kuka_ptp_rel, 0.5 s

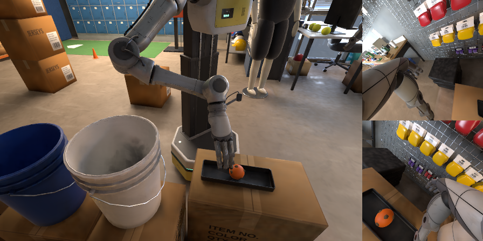R joints 13 61 -58 116 3 -71 106, 502 -362 753, 5 6 -100, 84 -55 0, 104, tips 6 -31 123, 25 132 122, 7 132 122, -11 133 118. L joints 95 31 -75 81 -117 78 -108, 680 -52 1096, 0 0 -100, -100 0 0, 104, tips 9 10 133, 25 -112 135, 6 -113 135, -11 -113 131. Torso joints 762. Camera 808 -735 1231, -68 43 -59, 54 84 -2

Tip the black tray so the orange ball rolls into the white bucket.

R: PTP_REL {A1 2.03, A2 -15.25, A3 -3.12, A4 -13.91, A5 -5.41, A6 -4.65, A7 8.33}
L: PTP_REL {A1 0.11, A2 -0.08, A3 0.02, A4 -0.03, A5 0.04, A6 0.11, A7 0.02}
